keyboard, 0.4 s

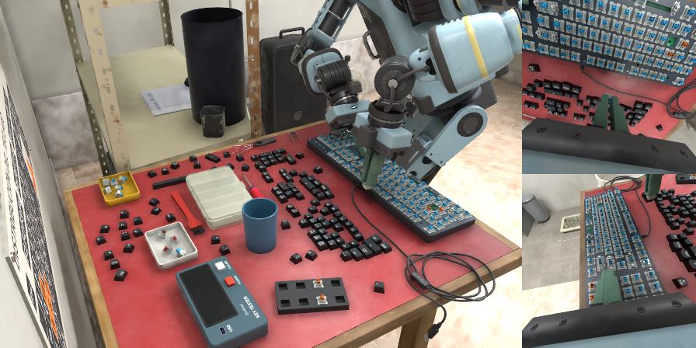R 238 562 971, 31 65 -69, -89 -6 -46, 0. L 206 516 783, -14 99 -7, 46 0 -89, 6. Base. Camera 1346, -1 54 84, 100 2 0

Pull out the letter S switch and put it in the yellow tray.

L> a96 w16 k3 j5 x6
